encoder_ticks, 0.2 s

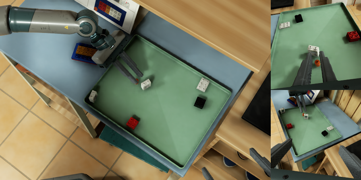R joints 27 66 5 119 -76 83 -20, 529 -356 244, 41 64 -65, 84 -54 0, 128. L joints 79 38 -90 92 -64 48 -51, 646 36 54, 0 -73 -68, -100 0 0, 20. Torso joints 668. Camera 293 -239 1140, 27 22 -94, 59 -81 -2
2354,2797,2102,3399,1185,2989,1823,128,2945,2482,1028,3093,1318,2596,1470,20,668

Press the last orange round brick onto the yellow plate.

2354,2797,2102,3399,1185,2989,1823,128,2944,2480,1028,3091,1318,2596,1468,20,668
